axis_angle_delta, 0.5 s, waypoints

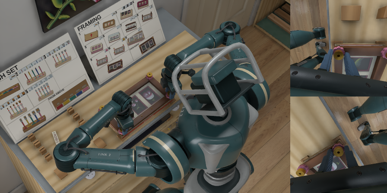R 331 -114 69, -1 -1 -100, -94 34 0, 31. L 332 158 70, -1 0 -100, 97 -23 -1, 31. Base. Camera -326 693 1588, 39 -39 -83, -67 -74 3

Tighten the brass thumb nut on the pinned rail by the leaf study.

right rotation: -0.01 -0.01 -1.00 1.0; gripper: 1.2
left position: 0.0 0.0 0.0; rotation: 0.00 0.02 -1.00 1.2; gripper: 1.2
base: 0.0 0.0 0.0
